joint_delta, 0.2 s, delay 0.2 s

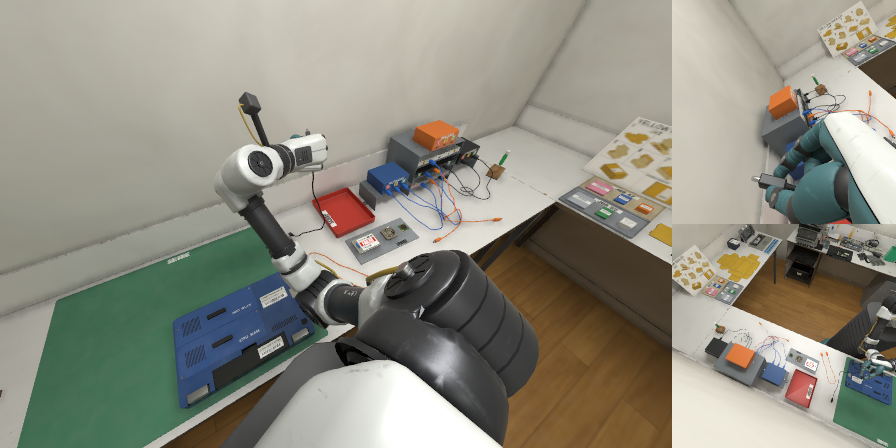R joints 29 4 112 -71 -97 116, 433 -423 474, 69 -64 -33, -67 -74 3, 1, tips 16 36 124, 17 58 125, 7 46 63, -10 43 56, -22 42 50. Torso joints 448. Base. Head -50 48. Camera 43 -64 748, 43 -51 -75, -77 -64 0

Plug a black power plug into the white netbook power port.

R577470567432514396499t501510497i501491497m500500500r500500500l500500500 B500500500 E501500
